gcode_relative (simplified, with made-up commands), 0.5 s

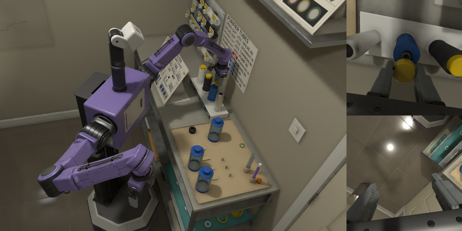R 380 -409 400, 0 0 -100, 0 100 0, 94. L 400 605 193, 0 0 -100, -64 77 0, 39. Base. Camera 644 -883 1366, -23 66 -72, 91 40 7

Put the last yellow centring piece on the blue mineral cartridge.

T2 G91 G1 X-5.9 Y-5.4 Z-2.6 A0.0 B0.0 C0.0 S28.7
